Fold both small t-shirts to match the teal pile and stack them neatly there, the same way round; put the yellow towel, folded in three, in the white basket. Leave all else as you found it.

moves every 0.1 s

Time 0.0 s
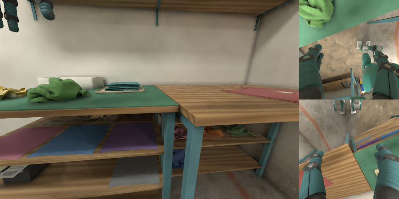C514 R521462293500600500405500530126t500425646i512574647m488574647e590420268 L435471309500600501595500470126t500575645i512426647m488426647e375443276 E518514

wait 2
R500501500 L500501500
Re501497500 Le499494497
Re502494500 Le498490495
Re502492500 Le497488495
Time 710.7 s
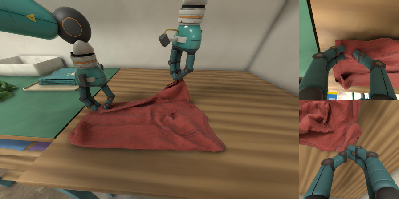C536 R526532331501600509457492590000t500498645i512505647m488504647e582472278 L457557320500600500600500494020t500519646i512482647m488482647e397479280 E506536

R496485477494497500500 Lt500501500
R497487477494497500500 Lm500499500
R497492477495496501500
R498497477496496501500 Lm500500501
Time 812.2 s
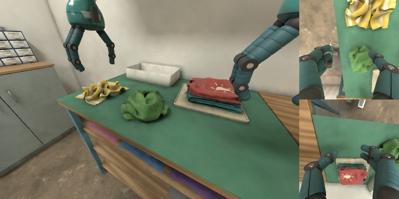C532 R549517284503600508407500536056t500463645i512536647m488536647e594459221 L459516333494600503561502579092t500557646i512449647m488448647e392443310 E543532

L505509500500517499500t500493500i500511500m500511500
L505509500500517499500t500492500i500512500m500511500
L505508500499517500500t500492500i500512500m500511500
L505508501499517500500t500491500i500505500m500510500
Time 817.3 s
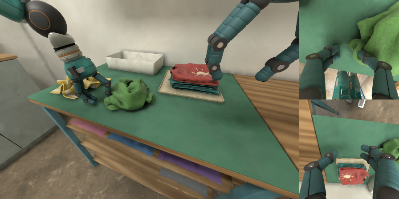C537 R540515291502600509402500522056t500463645i512536647m488536647e594457235 L454555326524597502597476508044t500531646i512470646m488470646e384454301 E534537

hold
hold
hold
L500502500500500503500
L500504500499500506500
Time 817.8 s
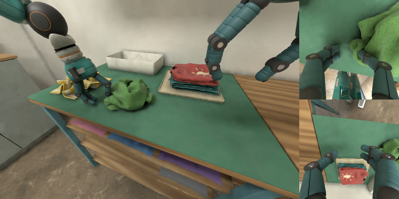C537 R540515291502600509402500522056t500463645i512536647m488536647e594457235 L454556326523597502597477508044t500531646i512470646m488470646e384455302 E534537

L501505500499501507500
L501504501500500506500
L500502501500500504500
hold
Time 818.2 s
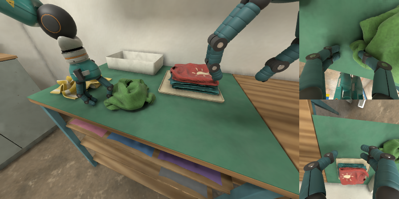C537 R540515291502600508402500522056t500463645i512536647m488536647e593457235 L454557326515599501599485508044t500531646i512470646m488470646e387458304 E534537

hold
hold
L502501500t500495500i500505500m500505500
L503501500
L503500500t500495500
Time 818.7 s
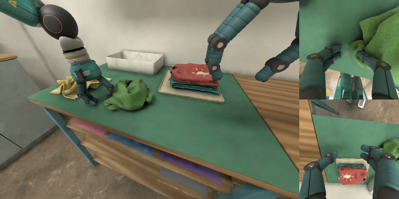C537 R540515291502600509402500522056t500463645i512536647m488536647e593457235 L455558326514599501599486508038t500528646i512473646m488473646e387458305 E534537

L503500500500500499500t500495500i500505500m500504500
L503500500500500498500t500495500i500504500m500504500
L503500500501500497500t500495500i500504500m500504500
L503500500501500497500t500495500i500504500m500504500
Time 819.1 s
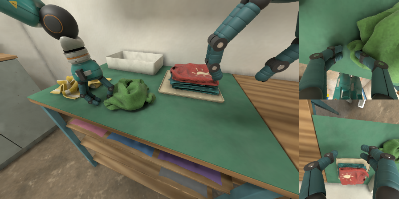C537 R540515291502600508402500522056t500463645i512536647m488536647e593457235 L456557326517599502598483508028t500523646i512478646m488477646e387458305 E534537

L503501500500500497500t500495500i500504500m500504500
L502501501500500496500t500495500i500504500m500504500
L502500501500500496500t500495500i500504500m500504500
L503500500t500495500i500504500m500504500
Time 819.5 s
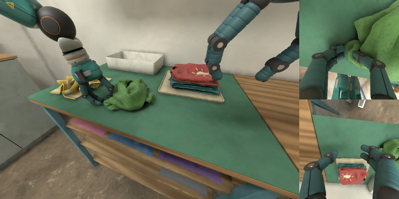C537 R540515291502600509402500522056t500463645i512536647m488536647e594457235 L457558326522598502597478507018t500517646i512482646m488482646e386458304 E534537

L503499500t500495500i500504500m500504500
L503499500t500495500i500504500m500504500
L503499500t500495500i500504500m500504500
L503500500t500494500i500505500m500504500
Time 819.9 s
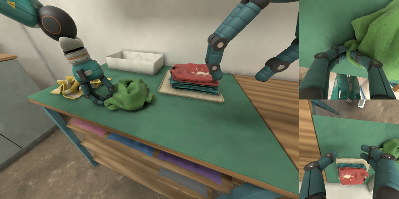C537 R540515291502600509402500522056t500463645i512536647m488536647e594457235 L459557326523597502597477507009t500512646i512486646m488486646e387458304 E534537

L502500500t500494500i500505500m500504500
Lt500494499i500505500m500504500
Lt500494499i500505500m500505500
Lt500494499i500505500m500505500
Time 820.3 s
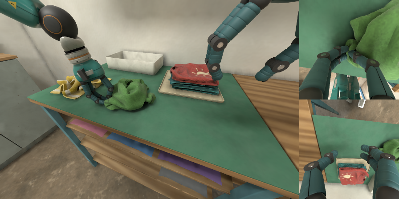C537 R540515291502600509402500522056t500463645i512536647m488536647e594457235 L459557326523597502597477507000t500506646i512491647m488490647e387459304 E534537

Lt500495500i500505500m500505500
Lt500499499i500506499m500506499
Lt500499499i500507499m500507499
Li500508499m500508499
Lm500507499
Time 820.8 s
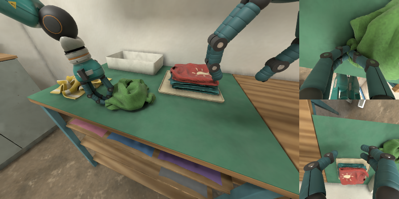C537 R540515291502600509402500522056t500463645i512536647m488536647e594457235 L459557326522597502597477507000t500508647i512494648m488493648e387458304 E534537

Lt500491496i500507497m500507497
Lt500480490i500515492m500514492
Lt500471483i500522487m500521488
Lt500469481i500524486m500523487
hold
L501500500
L501497500
L500492500
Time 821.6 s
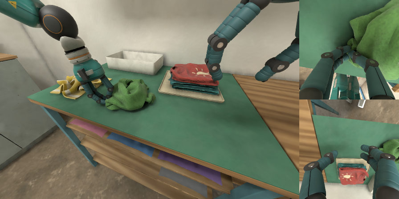C537 R540515291502600508402500522056t500463645i512536647m488536647e594457235 L459557326523597502597477507000t500506646i512496648m488495647e387458304 E534537

L500487501
L500483500
L500478500
L500475500
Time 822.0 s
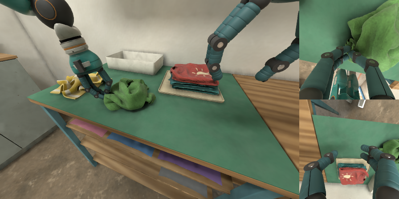C537 R540515291502600509402500522056t500463645i512536647m488536647e594457235 L459550326523597502597477507000t500506646i512496648m488495647e385454302 E534537

L500474500501501500500
L501474499501501501500
L501475500501501501500
L502475500502502501500
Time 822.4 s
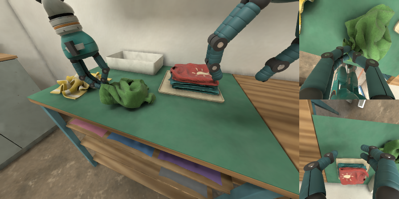C537 R540515291502600509402500522056t500463645i512536647m488536647e594457235 L459538326522598503597478506000t500506646i512496648m488495647e384449299 E534537

L502474499502502501500
L503474499501502501500
L504474499501502501500
L504474499502502501500
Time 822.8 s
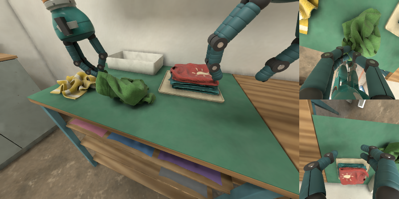C537 R540515291502600509402500522056t500463645i512536647m488536647e594457235 L461527326520598505598479502000t500506646i512496648m488495647e383445297 E534537

L504475498502501502500
L505475498502501501500
L505478499501502501500
L504481499501502501500
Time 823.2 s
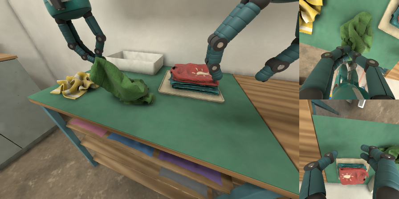C537 R540515291502600509402500522056t500463645i512536647m488536647e593457235 L462517325519598508598481500000t500506646i512496648m488495647e382443296 E534537

L503486499
L502490499
hold
L501498500
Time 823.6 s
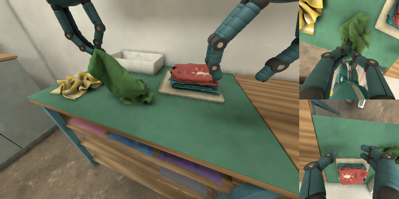C537 R540515291502600509402500522056t500463645i512536647m488536647e594457235 L463512325518598508598482499000t500506646i512496648m488495647e383442296 E534537

L500500500
hold
hold
hold
L502496500500501499500
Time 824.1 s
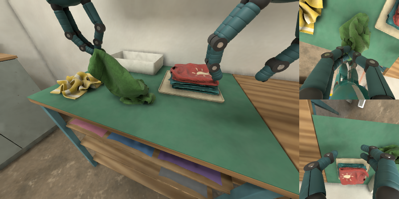C537 R540515291502600509402500522056t500463645i512536647m488536647e594457235 L463512325518598508598482499000t500506646i512496648m488495647e383442296 E534537

L504491500500501498500
L506485501500501496500
L507480501500502494500
L509475501499503492500
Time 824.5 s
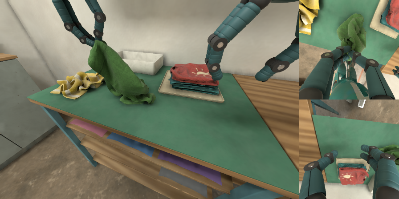C537 R540515291502600508402500522056t500463645i512536647m488536647e594457235 L466506325524597508597476497000t500506646i512496648m488495647e382441295 E534537

L511472500499503491500
L512471500499502491500
L512470500499502491500
L511470500499503491500
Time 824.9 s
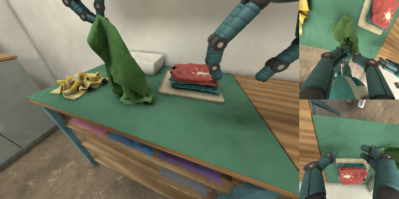C537 R540515291502600509402500522056t500463645i512536647m488536647e594457235 L471494325536593505593464494000t500506646i512496648m488495647e381439292 E534537

L511470499499503491500
L510471498499503491500
L510471497499503491500
L510470497499503490500
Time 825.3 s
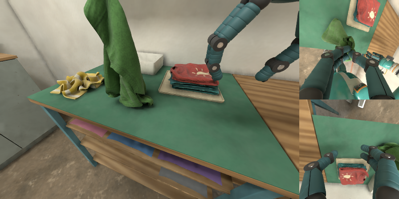C537 R540515291502600508402500522056t500463645i512536647m488536647e594457235 L476481324549587502587452490000t500506646i512496648m488495647e380438290 E534537

L510471496500502490500
L510471496501502490500
L510470496501502490500
L510470496501502489500
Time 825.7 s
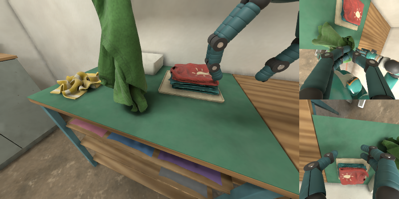C537 R540515291502600509402500522056t500463645i512536647m488536647e594457235 L480468322561579501579440487000t500506646i512496648m488495647e379436289 E534537

L510470496501502489500
L510471496501502490500
L510471496501502490500
L510470496501503489500
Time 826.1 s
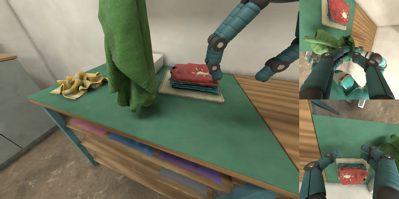C537 R540515291502600509402500522056t500463645i512536647m488536647e594457235 L485455320572569500568429484000t500506646i512496648m488494647e379436287 E534537

L509470496501503490500
L509470496502502490500
L509471495502502490500
L508471494502502491500
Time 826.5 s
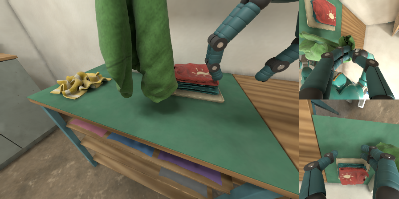C537 R540515291502600509402500522056t500463645i512536647m488536647e593457235 L489442318582558499556420479000t500505646i512496648m488494647e379435288 E534537

L507471493501503491500
L506474493501502492500
L505479495501502493500
L504483496501501494500
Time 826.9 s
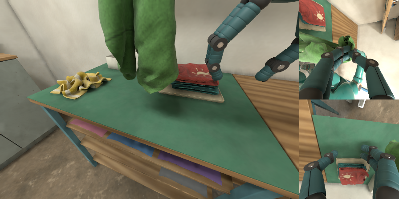C537 R540515291502600509402500522056t500463645i512536647m488536647e594457235 L492431316588548497546415476000t500505646i512496648m488494647e379435288 E534537

L503488497501501496500
L502494498
hold
L500500500500500499500
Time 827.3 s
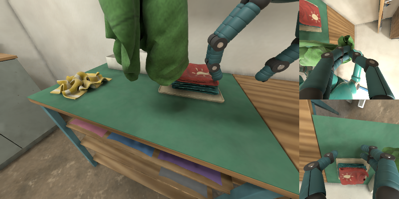C537 R540515291502600508402500522056t500463645i512536647m488536647e593457235 L493427315589545497543413475000t500505646i512496648m488494647e380435289 E534537

Lt500472482
hold
hold
E496486
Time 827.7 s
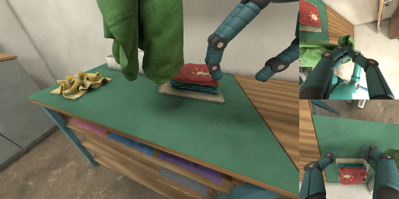C537 R540515291502600509402500522056t500463645i512536647m488536647e594457235 L493427315590544497542413475000t500505646i512496648m488494647e379435288 E534537

E489458
E481425
E475400
E473392
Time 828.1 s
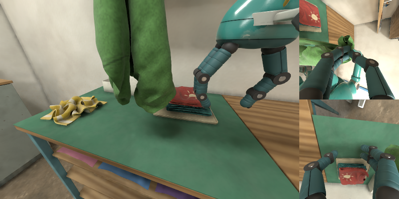C523 R536521292502600509401500516056t500463645i512536647m488536647e593463239 L487433312590544503544413478000t500505646i512496648m488494647e376441279 E531523

E476404
E484435
hold
hold
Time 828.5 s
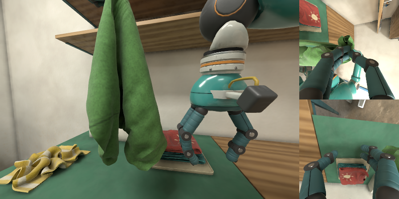C504 R530529295501600509400500508056t500463645i512536647m488536647e591471247 L480442311589544510546413481000t500505646i512496648m488494647e372449269 E526504

hold
hold
hold
hold
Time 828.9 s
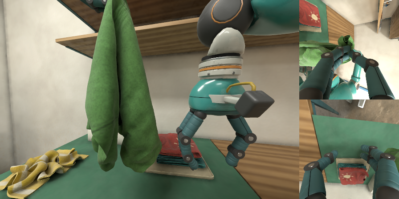C503 R530530295501600509400500507056t500463645i512536647m488536647e591471248 L480442311589544510546413482000t500505646i512496648m488494647e372450269 E526503

hold
hold
hold
hold
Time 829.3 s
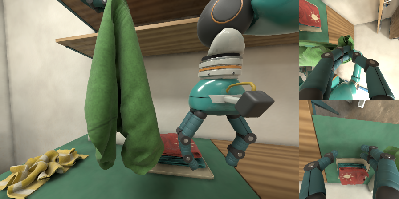C503 R530530295501600509400500507056t500463645i512536647m488536647e591471248 L480442311589544510546413481000t500505646i512496648m488494647e372450269 E526503

hold
hold
hold
hold
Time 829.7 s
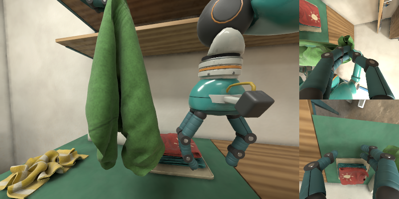C503 R530530295501600509400500507056t500463645i512536647m488536647e591471248 L480442311589544510546413482000t500505646i512496648m488494647e372450269 E526503

hold
hold
hold
hold
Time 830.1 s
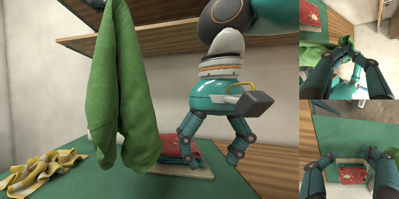C503 R530530295501600509400500507056t500463645i512536647m488536647e591471248 L480442311589544510546413482000t500505646i512496648m488494647e372450269 E526503

hold
hold
B500498499
B499494498
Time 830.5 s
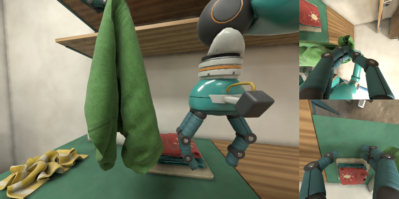C503 R530530295501600509400501507056t500463645i512536647m488536647e591471248 L479442311589544510546413482000t500505646i512496648m488494647e372450268 E526503

B499488496
B498481494
B497475492
B496471491
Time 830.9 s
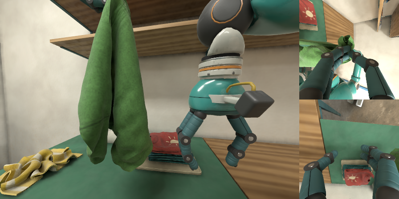C503 R530530295501600509400500507056t500463645i512536647m488536647e590471249 L480442311589544510546413482000t500505646i512496648m488494647e370450269 E526503

B496468490
R500500499 Li500523486 B496466489
B496465488
B496465488
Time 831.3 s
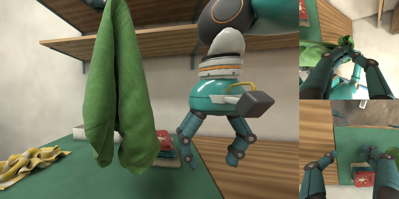C503 R530530295501600509400500507056t500463645i512536647m488536647e589471249 L480442311589544510546413482000t500505646i512496648m488494647e370450269 E526503

B496466489
B496468490
B496472491
B497477492
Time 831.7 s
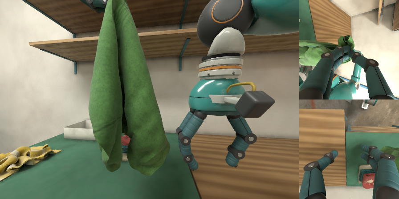C503 R530530295501600509400500507056t500463645i512536647m488536647e590471249 L480442311589545510546413481000t500505646i512496648m488494647e370450269 E526503

B498482494
B499488496
hold
B500497501
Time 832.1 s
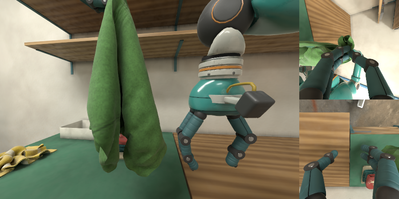C503 R530530295501600509400500507056t500463645i512536647m488536647e591471248 L480442311589545510546413481000t500505646i512496648m488494647e371450269 E526503

B502492505
B504485510
B505478514
B507472518
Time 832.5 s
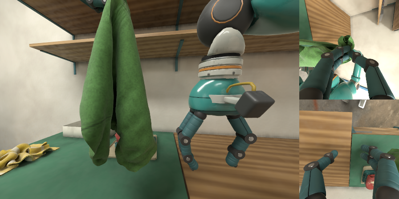C503 R530530295501600509400500507056t500463645i512536647m488536647e590471247 L480442311589544510546413482000t500505646i512496648m488494647e371450270 E526503

B508468520
B508466522
B508467521
B508468521
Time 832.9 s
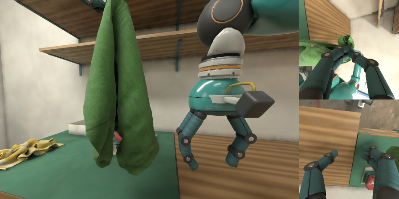C503 R530530295501600509400500507056t500463645i512536647m488536647e590471247 L480442311589544510546413481000t500505646i512496648m488494647e370450270 E526503

B507472518
B506477515
B505483511
B503489507
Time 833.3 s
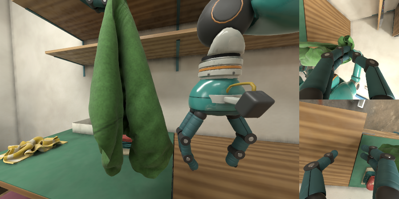C503 R530530295501600509400500507056t500463645i512536647m488536647e590471248 L480442311589545510546413481000t500505646i512495648m488494647e371450269 E526503

B501495503
B500496503
B501490506
B502483510
